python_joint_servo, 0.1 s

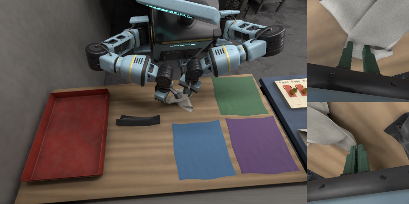R joints 143 38 -104 115 -76 83 18, 454 -150 909, 0 0 -100, 83 -56 0, 3. L joints 148 11 -112 113 -72 66 56, 396 -1 869, 0 -1 -100, -61 -79 0, 21. Torso joints 325. Base. Camera 863 -209 1597, -51 0 -86, 7 100 -4
right.servo_j([2.497, 0.667, -1.810, 2.009, -1.321, 1.446, 0.312])
right.gripper.move(0.003)
left.servo_j([2.585, 0.188, -1.946, 1.967, -1.252, 1.153, 0.976])
left.gripper.move(0.021)
torso.move(0.325)
base.move(0.000, 0.000, 0.000)

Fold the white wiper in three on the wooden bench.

right.servo_j([2.498, 0.666, -1.810, 2.009, -1.321, 1.446, 0.313])
right.gripper.move(0.005)
left.servo_j([2.607, 0.213, -1.928, 1.984, -1.230, 1.175, 0.967])
